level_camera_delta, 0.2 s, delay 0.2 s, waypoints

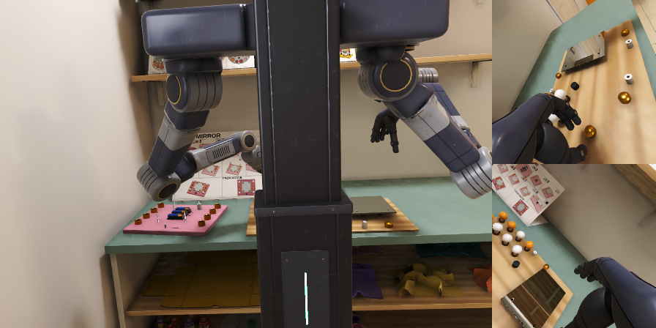R 420 205 1177, -3 99 14, -21 -14 97, 96, tips 15 -12 123, 21 106 124, 4 106 125, -13 107 122, -28 104 102. L 87 379 1228, 1 100 1, -88 1 -47, 30, tips 15 -24 124, 24 -69 125, 7 -69 126, -10 -40 66, -21 -39 59. Base. Camera 460, -1 20 98, 100 6 0

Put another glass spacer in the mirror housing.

R500500500499501501500 L590500460500503500499t500500500i500500500m500500500r500500500l500500500 B500499500
